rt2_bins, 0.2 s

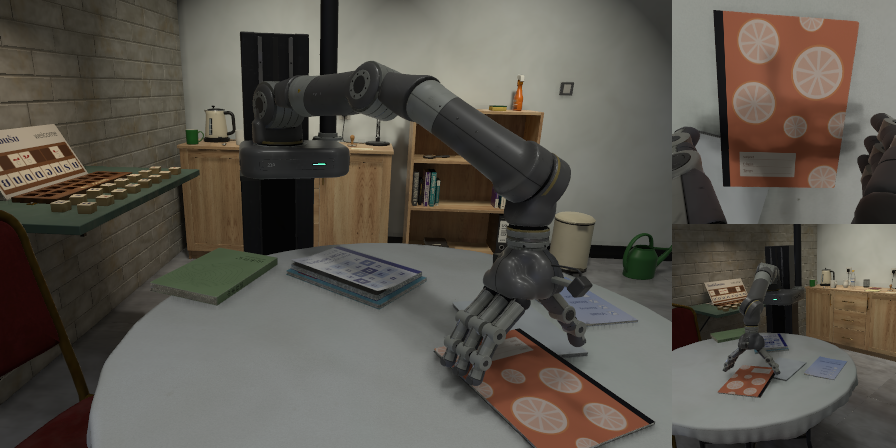R 799 303 37, 13 1 -99, 19 -98 2, 152, tips 0 -116 159, 30 113 163, 0 114 162, -30 113 163. Base. Camera 1353 -110 434, -94 20 -29, 20 98 2

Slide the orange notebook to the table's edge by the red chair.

0 128 128 125 128 128 128 0 128 130 130 128 126 130 128 126 129 128 126 129 128 128 128
